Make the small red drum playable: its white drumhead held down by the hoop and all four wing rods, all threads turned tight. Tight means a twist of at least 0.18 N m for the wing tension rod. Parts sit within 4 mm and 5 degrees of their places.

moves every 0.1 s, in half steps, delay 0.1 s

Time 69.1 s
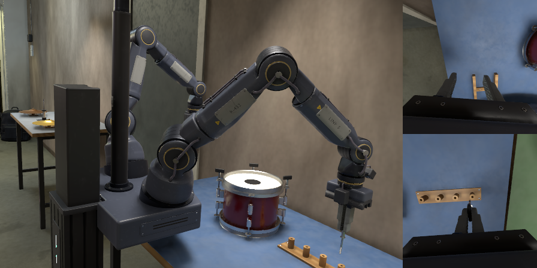C511 R605604479501600500562500422008e546498468 L496582630500600500544500410056e441478598

R425454560499470501500
R419460568500468500500
R420460567501470501500
R420460564501470501500
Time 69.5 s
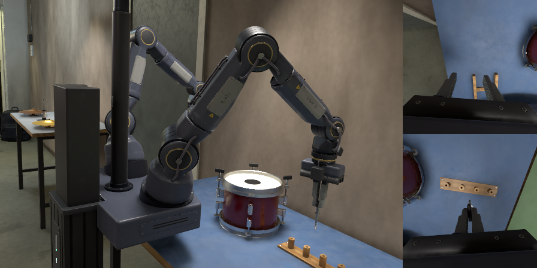C511 R589594492501600500578499437008e533487469 L496582630500600500544500410056e442478598

R419460566500470500500
R417460567500470500500
R420462567500470503500
R420462567501470501500
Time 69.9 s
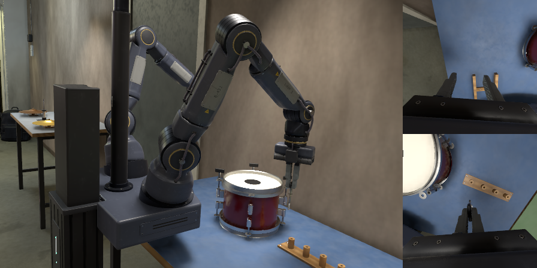C511 R572585507501600500590499456008e522481469 L496582630500600500544500410056e442478598

R420462567501470501500
R420464567500470500500
R423474564500470500500
R441500548501476501500
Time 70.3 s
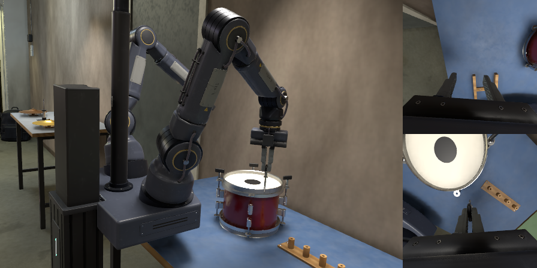C511 R555578521501600500598499478008e514478468 L496582630500600500544500410056e442478598

R464524529501486501500
R484522512501492501500
hold
R497500500
